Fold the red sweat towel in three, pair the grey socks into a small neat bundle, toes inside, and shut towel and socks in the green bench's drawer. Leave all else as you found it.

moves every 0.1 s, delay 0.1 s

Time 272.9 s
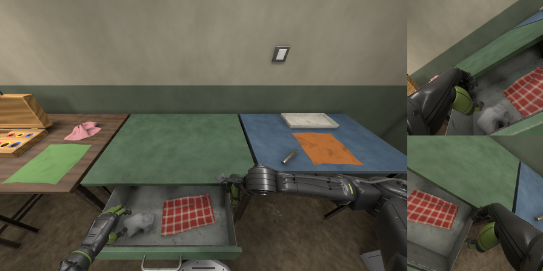C541 R525632312486596475500525597048t515515624i524578626m506578625r490540566l479539560e608580285 L424642290514587547501547412041t514481625i521426626m504426626r488425622l472423609e363561231 E500541

hold
L500500499
hold
hold
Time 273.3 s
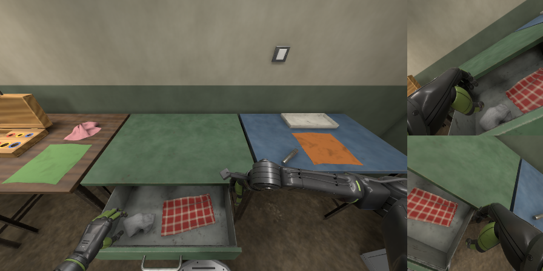C541 R527631312486595473500528596048t515515624i524578626m506578625r490540566l479539560e609578284 L422642288514586550501550413041t514481625i521426626m504426626r488425622l472423609e363559233 E500541

hold
R501500500
hold
R501500500
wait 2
L500500494502500500500t501493500i500505500m500506500r500505500l500505500
L501501486504500500500
L501503474507500500500t501493500i500505500m500506500r500505500l500505500
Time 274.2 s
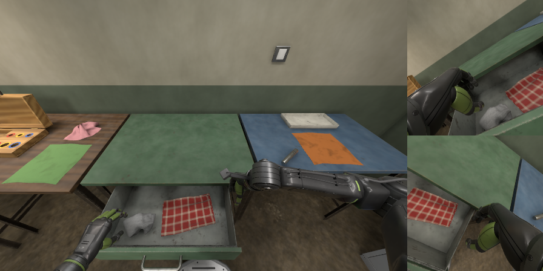C541 R527631312486595473500528596048t515515624i524578626m506578625r490540566l479539560e609578284 L422642287514585550501551414038t514480625i521427626m504427626r488426622l472424609e363560232 E500541

L501505464509500501500t500494500i500506500m500506500r500505500l500505500e504518479
L502506457509500500500t500494500i500506500m500506500r500505500l500505500e504518479
L504506457508500500500t500494500i500506500m500506500r500505500l500505500e505518477
L504509460507500500500t500494500i500506500m500506500r500505500l501505500
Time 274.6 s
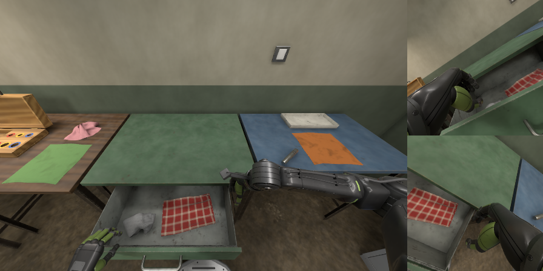C541 R527631313486595473500528596048t515515624i524578626m506578625r490540566l479539560e609578284 L423643274513579560501561420021t515471625i521435626m504436626r488433622l472431609e364566224 E500541

L503514465506500500500t500494500i500506500m500506500r500505500l501505500
L502522477504501500500t500494500i500506500m500506500r500505500l500505500
L502529487503500500500t500494499i500506499m500506499r500505500l500505500
L501534496502500500500t500494499i500506499m500506499r500505500l500505500
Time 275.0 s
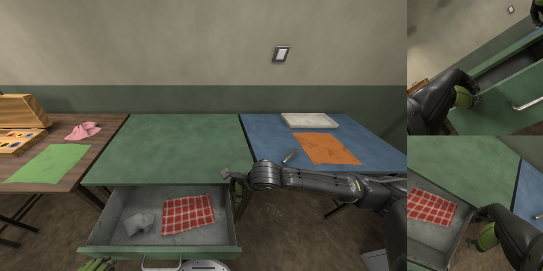C541 R527631313486595473500528596048t515515624i524578626m506578625r490540566l479539560e609578284 L424649260513573567500567426006t515464625i521442626m504443626r488439622l473437609e368574213 E500541

L500536500501500500500t500495500i500505500m500505500r500505500l500505500
L500533504t500499500i500502500m500501500r500507500l500506500
L501525508500500500500t500494498i500503499m500502499r500505500l500505500
L500516514t501489496i500506498m500503499
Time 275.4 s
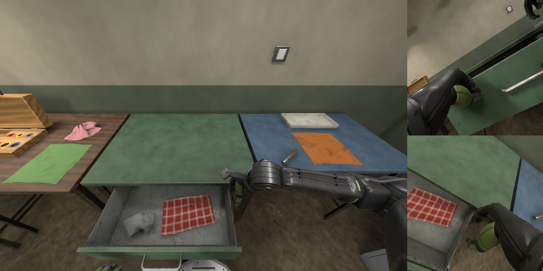C541 R527631313486595473500528596048t515515624i524578626m506578625r490540566l479539560e609578284 L424664259513571569501569428000t515459625i521447626m504449625r488446622l472444609e375586206 E500541

L500508520500500500500t501485494i500508497m501504498
L500503525501500500500t500494498i500504498m500502499
L500501529502500500500t500497499i499503499m500501500
L500500535502500500500m500498501
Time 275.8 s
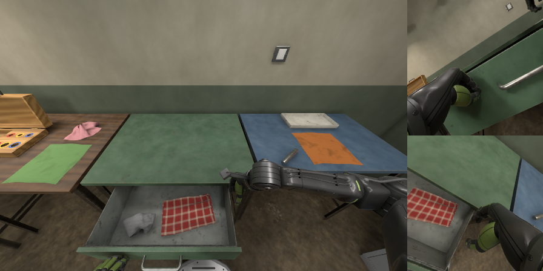C541 R527631313486595473500527596048t515515624i524578626m506578625r490540566l479539560e609578284 L424669267513571569501570429000t515456624i522448625m504453623r488450622l472447609e377591207 E500541

L499500547503500500500
L499500552503500500500t500495498i501500500
L500499552503500501500m499494503
L500499550503500501500i500499500
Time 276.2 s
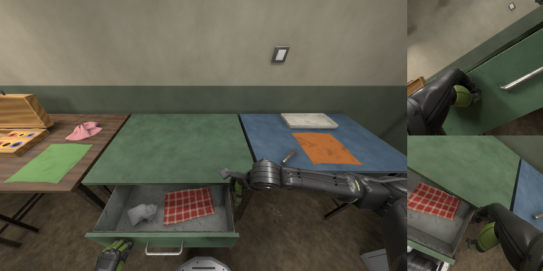C541 R527631313486595473500527596048t515515624i524578626m506578625r490540566l479539560e609578286 L424670281513568572501573431000t515460625i521450625m505457622r488453620l472447609e377595212 E500541

L500499548502501500500
L499498548t499495498
L499498549
L499498550
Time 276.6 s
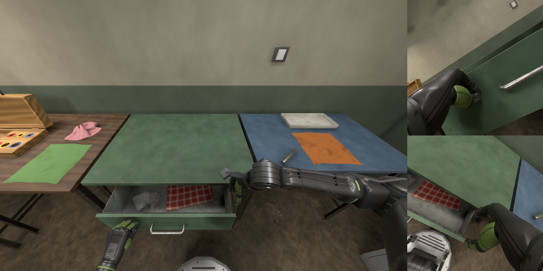C541 R527631313486595473500527596048t515515624i524578626m506578625r490540566l479539560e609578285 L424670298513567574501574433000t515460624i521450624m504457622r488453620l472447609e379599217 E500541

L499498550
L499498547t499496499
L499497543m499493503
L499497535
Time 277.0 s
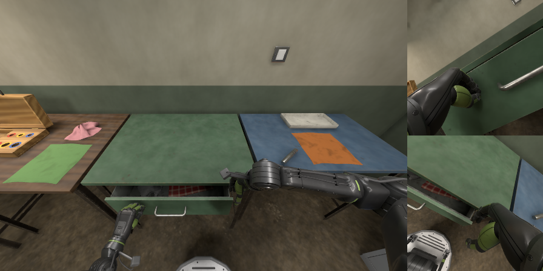C541 R527631313486595473500527596048t515515624i524578626m506578625r490540566l479539560e609578285 L424670315513566574501574433000t515460624i521450624m504457622r488453620l472447609e381604223 E500541

L499497526i501498500
L499497516
Lt500496498
Li500499501
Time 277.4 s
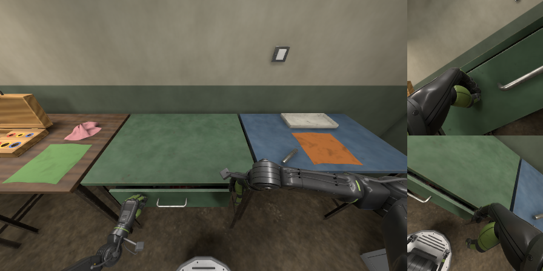C541 R527631313486595473500527596048t515515624i524578626m506578625r490540566l479539560e609578285 L424670322513567573501574433000t515460624i521449624m504457622r488453620l472447609e383607227 E500541

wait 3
L499497508
L499497510
L499497513
L499498514i500498501
L499497515
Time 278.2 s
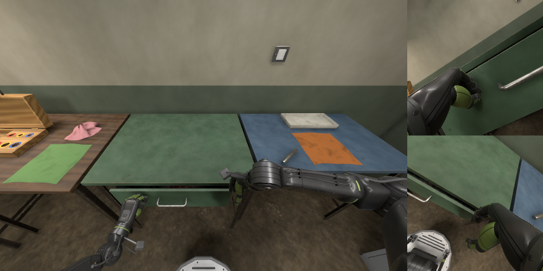C541 R527631313486595473500527596048t515515624i524578626m506578625r490540566l479539560e609578285 L424670323513567573501574433000t516460624i521450624m504457621r488453620l472447609e383607227 E500541

L499497515
L499497515m498492504
L499497514t499496499
L499497514
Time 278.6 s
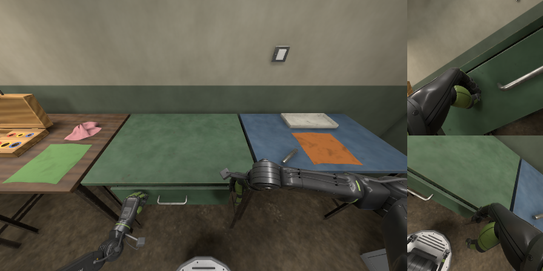C541 R527631313486595473500527596048t515515624i524578626m506578625r490540566l479539560e609578285 L424670326513567573501574433000t516460624i521450624m504457621r488453620l472447609e384608229 E500541

L499497514i501497501
L499497515
L499497515501500500500
L499497515t499497499
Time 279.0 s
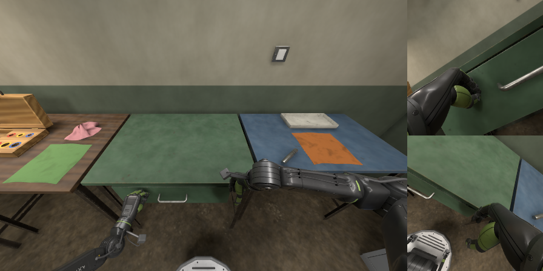C541 R527631313486595473500527596048t515515624i524578626m506578625r490540566l479539560e609578285 L424670328513567573501574433000t515460624i522450624m504457621r488453620l472447609e384608230 E500541

L499497514
L499497514
L499497514
L499497516
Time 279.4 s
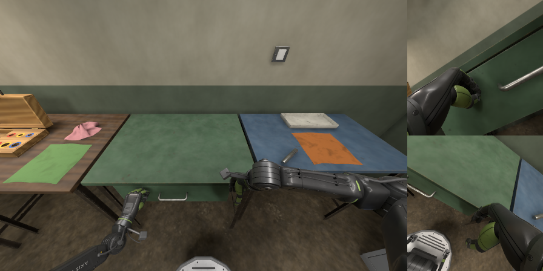C541 R527631313486595473500527596048t515515624i524578626m506578625r490540566l479539560e609578285 L424670331513566574501574433000t515460624i522451624m504457621r488454620l472447609e385609231 E500541

L499498518
L500501502500500500500
Lt499496498i501494502
hold
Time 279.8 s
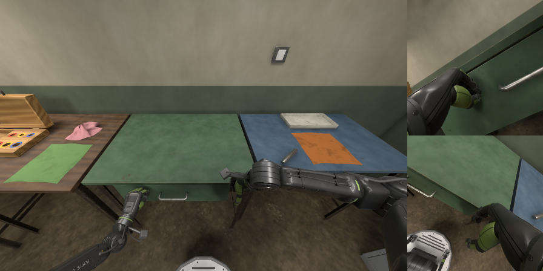C541 R527631313486595473500527596048t515515624i524578626m506578625r490540566l479539560e609578286 L424670331512566574501574433000t515461624i522450624m504457622r488453620l472447609e385610232 E500541

Li500497501
hold
hold
L500496499t499499500i500497501m499492504r499496501l500499500
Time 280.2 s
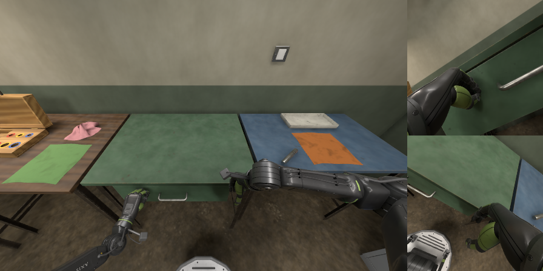C541 R527631313486595473500527596048t515515624i524578626m506578625r490540566l479539560e609578285 L424670330512566574501574433000t515460623i522449625m504456622r488452621l472447609e385609230 E500541

L499493492t499509501i501488502m498483504r499492501l498491501
L498488479499501500500t499523501i501482501m497473504r499477502l498482502
L497484467498501500500t499527501i500476500m499475502r500474500l501474500
L495481459496501499500t500519500i499481500m501482500
